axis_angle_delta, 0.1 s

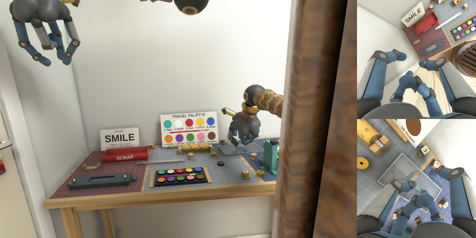R 634 -248 42, 48 -9 -87, -18 -98 0, 25, tips 0 -13 179, 60 0 179, 1 31 180, 26 0 113. L 541 433 448, 39 0 -92, 0 -100 0, 30, tips 0 22 179, 50 0 179, 0 -27 179, 26 0 114. Camera -128 247 402, 94 -25 -25, -27 -96 -6

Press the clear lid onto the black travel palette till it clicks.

right position: 0.0 0.0 0.0; rotation: 1.00 0.09 0.04 0.2; gripper: 1.0; thumb: 0.0 1.0 -0.5; index: 0.0 0.0 0.0; middle: -0.1 -1.0 -0.4; ring: 0.0 0.0 0.0
left position: 0.0 0.0 0.0; gripper: 2.9; thumb: 0.0 0.0 0.1; index: 0.0 0.0 0.0; middle: 0.0 0.0 0.0; ring: 0.0 0.0 0.0
